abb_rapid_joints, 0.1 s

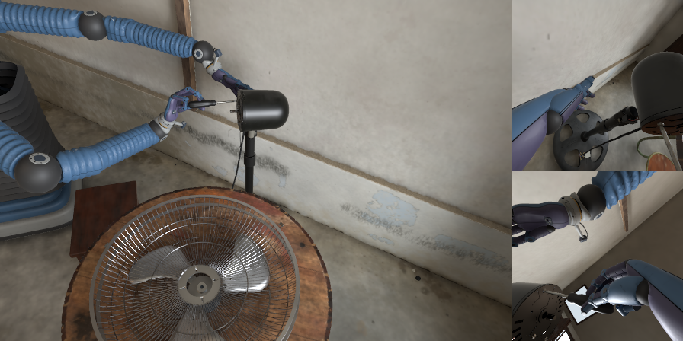R joints 92 53 -98 96 -69 -89 86, 915 -410 827, 74 -59 32, 2 49 87, 16, tips 16 25 144, 24 54 142, 6 59 142, -9 35 58. L joints 106 -14 -91 25 107 -42 72, 1046 -357 763, -11 -87 -49, -88 -15 45, 5, tips 62 -120 84, 26 -137 132, -5 -143 138, -21 -132 135. Torso joints 125. Camera 765 -1476 1616, 23 65 -73, 96 -29 5
T_ROB_R: MoveAbsJ [92.1,52.7,-97.6,96.1,-68.6,-88.8,86.3], vmax, fine, tool0;
T_ROB_R: g_MoveTo 16.3;
T_ROB_R: Set_thumb [15.5,25.3,144.3];
T_ROB_R: Set_index [23.6,53.6,142.4];
T_ROB_R: Set_middle [5.9,59.4,142.4];
T_ROB_R: Set_ring [-8.9,35.4,58.1];
T_ROB_L: MoveAbsJ [105.6,-13.6,-91.0,24.5,107.0,-41.6,71.6], vmax, fine, tool0;
T_ROB_L: g_MoveTo 4.9;
T_ROB_L: Set_thumb [61.9,-120.0,83.7];
T_ROB_L: Set_index [26.4,-136.5,132.4];
T_ROB_L: Set_middle [-5.3,-143.3,138.0];
T_ROB_L: Set_ring [-20.6,-132.2,135.2];
Set_torso [124.6];

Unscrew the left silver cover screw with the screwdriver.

T_ROB_R: MoveAbsJ [93.6,54.5,-100.2,95.7,-73.5,-83.3,83.6], vmax, fine, tool0;
T_ROB_R: g_MoveTo 1.7;
T_ROB_R: Set_thumb [16.5,51.2,142.3];
T_ROB_R: Set_index [21.6,44.0,138.6];
T_ROB_R: Set_middle [6.2,43.7,134.0];
T_ROB_R: Set_ring [-8.9,34.6,58.5];
T_ROB_L: g_MoveTo 5.1;
T_ROB_L: Set_thumb [61.5,-120.8,83.5];
T_ROB_L: Set_middle [-4.9,-142.9,138.5];
T_ROB_L: Set_ring [-20.8,-132.8,135.5];
